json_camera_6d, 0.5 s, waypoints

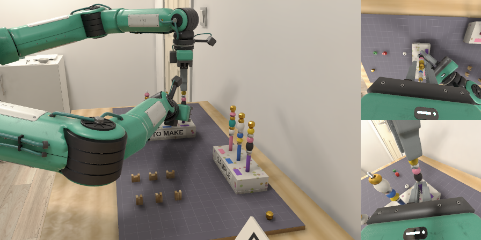R 9 -19 1094, 34 8 94, 93 15 -35, 8. L 10 -113 1064, -1 94 35, 6 35 -94, 23. Base. Camera 450, 0 -94 -35
{"right": {"position": [0.009, -0.019, 1.094], "rotation": [0.165, -0.986, 0.027, 0.926, 0.146, -0.348], "gripper": 0.008}, "left": {"position": [0.010, -0.113, 1.064], "rotation": [0.998, -0.014, 0.058, 0.059, 0.349, -0.935], "gripper": 0.023}, "base": [0.000, 0.000, 0.000]}

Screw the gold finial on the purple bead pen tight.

{"right": {"position": [0.009, -0.018, 1.094], "rotation": [0.164, -0.986, 0.028, 0.926, 0.143, -0.350], "gripper": 0.000}, "left": {"position": [0.011, -0.113, 1.063], "rotation": [0.413, -0.314, 0.855, 0.911, 0.150, -0.385], "gripper": 0.023}, "base": [0.000, 0.000, 0.000]}
